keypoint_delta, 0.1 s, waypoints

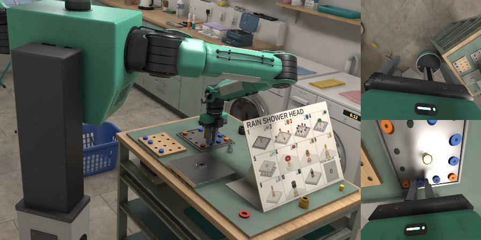R 184 796 1596, 0 100 0, 82 0 58, 18. L -407 431 1857, 0 100 0, 96 0 -27, 110. Base. Camera 837, 3 41 91, 100 -7 0

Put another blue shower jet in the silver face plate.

R500503500514500513487500487 L499500499501499501501499501 B500500500
